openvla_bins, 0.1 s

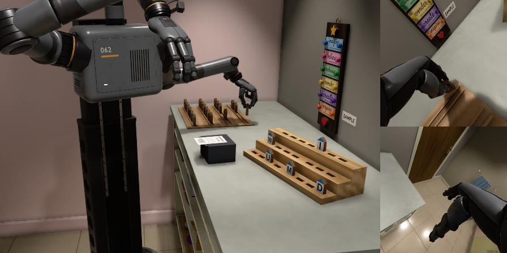R -33 -136 951, 1 95 30, 52 26 -81, 96, tips 17 -13 122, 29 106 123, 6 107 125, -18 107 121. L 283 -105 1900, 1 95 31, -98 -5 18, 7, tips 16 -36 123, 25 -59 125, 6 -59 124, -13 -41 59. Base. Camera 1400, -1 -95 -30

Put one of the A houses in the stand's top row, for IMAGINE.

128 128 128 128 128 128 255 128 128 128 128 128 128 128 128 128 128 128 128 133 130 106 129 153 136 0 128 128 128 128 128 128 128 128 128 128 128 128 128 128 128
